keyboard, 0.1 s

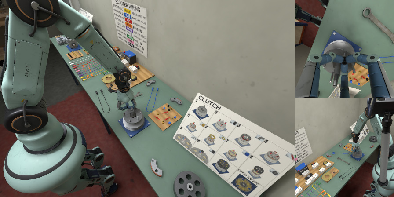R -129 624 513, -1 100 0, 76 0 65, 7, tips 0 -12 131, 10 5 132, -10 5 132. Base. Camera 736, -1 73 68, 100 2 0

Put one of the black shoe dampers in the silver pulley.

> f2 x7
